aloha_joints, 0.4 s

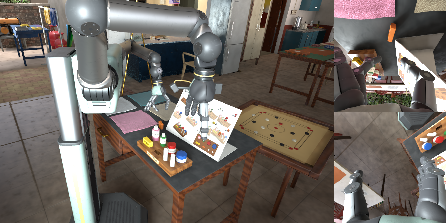R joints -2 138 10 109 -76 47 31, 410 -434 1219, 0 0 -100, 0 100 0, 126, tips 0 -75 145, 23 74 147, 0 74 147, -23 74 147. L joints 89 81 -97 142 -63 -4 -9, 357 236 945, 14 -34 -93, 93 38 0, 44, tips 0 34 145, 23 -102 130, 0 -28 147, -23 -101 130. Torso joints 753. Base. Camera 230 -1044 1565, 11 89 -45, 99 -11 4
[1.546, 1.419, -1.690, 2.480, -1.106, -0.062, -0.160, 0.35, 0.000, 0.034, 0.145, 0.023, -0.102, 0.130, 0.000, -0.028, 0.147, -0.023, -0.101, 0.130, -0.027, 2.411, 0.174, 1.909, -1.328, 0.823, 0.535, 1.00, 0.000, -0.075, 0.145, 0.023, 0.074, 0.147, 0.000, 0.074, 0.147, -0.023, 0.074, 0.147, 0.753, 0.000, 0.000, 0.000]

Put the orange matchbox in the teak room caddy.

[1.477, 1.572, -1.728, 2.416, -0.969, 0.020, -0.458, 0.33, 0.000, 0.030, 0.145, 0.023, -0.102, 0.130, 0.000, -0.029, 0.147, -0.023, -0.102, 0.129, -0.028, 2.412, 0.175, 1.908, -1.328, 0.823, 0.536, 1.00, 0.000, -0.075, 0.145, 0.023, 0.074, 0.147, 0.000, 0.074, 0.147, -0.023, 0.074, 0.147, 0.753, 0.000, 0.000, 0.000]
